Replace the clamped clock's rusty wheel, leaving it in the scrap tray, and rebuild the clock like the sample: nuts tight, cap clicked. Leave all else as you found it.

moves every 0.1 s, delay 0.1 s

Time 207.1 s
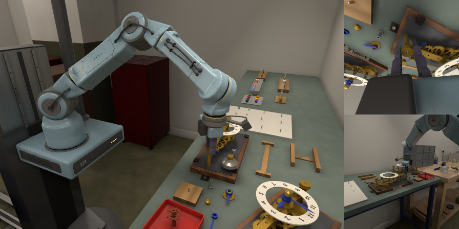C523 R532595393500600500485500599023e476512443

hold
R500500500
R500499500
R500495499
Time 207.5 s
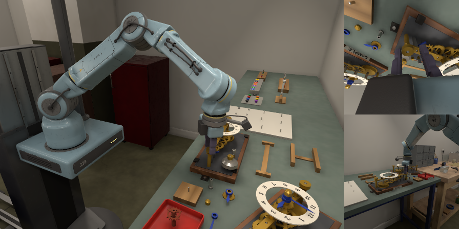C523 R532595393500600500485500599035e476512443

R500490498500499500500
R500486496500496500500
R500485494500492500480
R500491490500482500500
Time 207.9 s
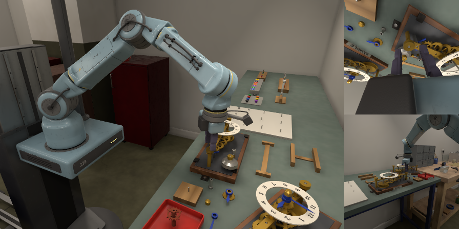C523 R532590392500600500481500598035e475510443

R500499485500472500500
R500510480500465500500
R500519478500461500500
R500530478500461501500
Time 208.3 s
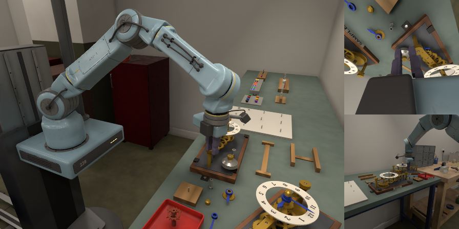C523 R532591385500600500441500581015e473510435

R500534481500466501500
R500529486500475500500
R500517492500485499500
R499508497499493500500
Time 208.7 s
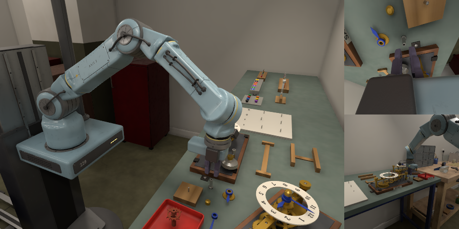C523 R532604378500600501412500548015e475515424

hold
R500500501500500500500
hold
hold
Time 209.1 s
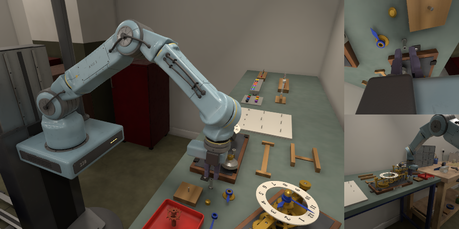C523 R531605377500600500410500544015e475516423

hold
R500507500
R500514500
R499514501
R498510502
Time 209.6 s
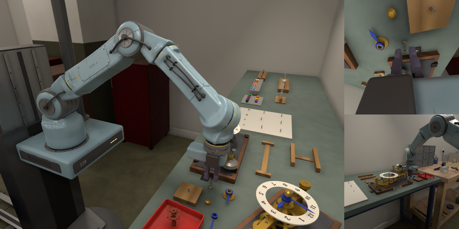C523 R532608377500600500410500544015e476518423

R498504501
hold
hold
R500500500500500500485
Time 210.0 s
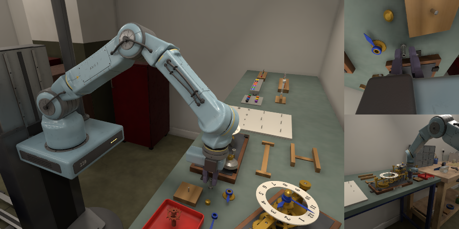C523 R531611378500600500410500544015e477518423

hold
hold
hold
hold
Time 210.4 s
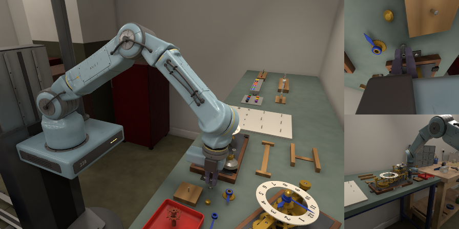C523 R531611378500600500410500544008e477518423

hold
hold
hold
R500492500
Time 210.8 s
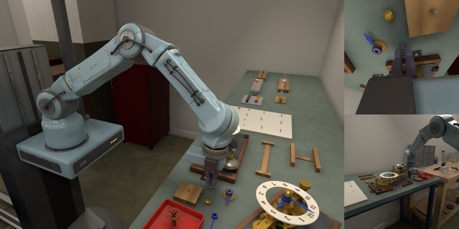C523 R531611378500600500410500544007e477518423

R500484500
R500476500
R500473501
R502470506
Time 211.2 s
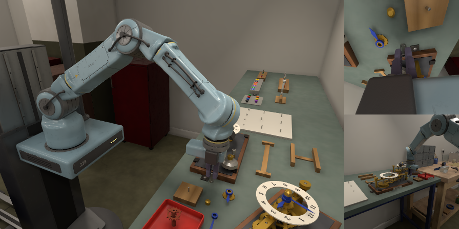C523 R531603378500600500410500544007e475515424

R504470513
R509469525
R512469535
R514476542
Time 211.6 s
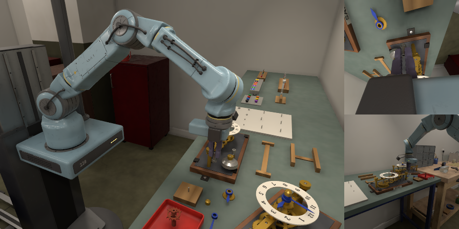C523 R534590386500600500410500544007e472510429

R515484546
R517489549
R517492549
R517493549
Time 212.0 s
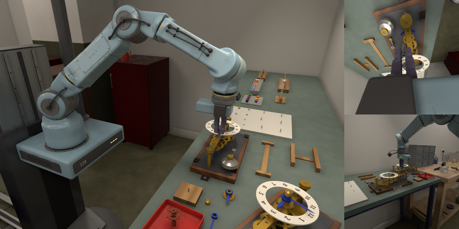C523 R540583406500600500410500544007e471506440

R516493548
R515493545
R513495538
R509501526
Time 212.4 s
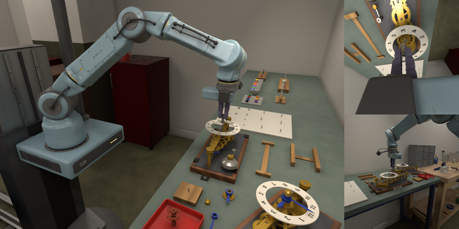C523 R547580426500600500410500544007e472507450

R504506512
R502505503
hold
hold
